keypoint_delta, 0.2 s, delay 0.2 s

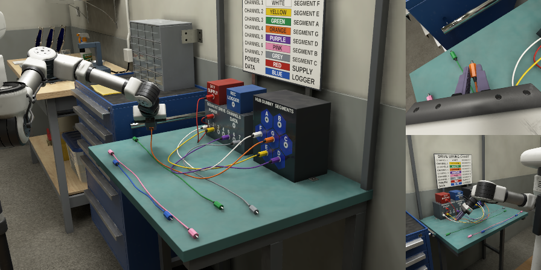R -206 479 1564, -7 70 71, 99 -1 11, 14. Base. Camera 563, -1 32 95, 100 4 0

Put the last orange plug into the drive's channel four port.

R494489453563500505535500490 B500500500
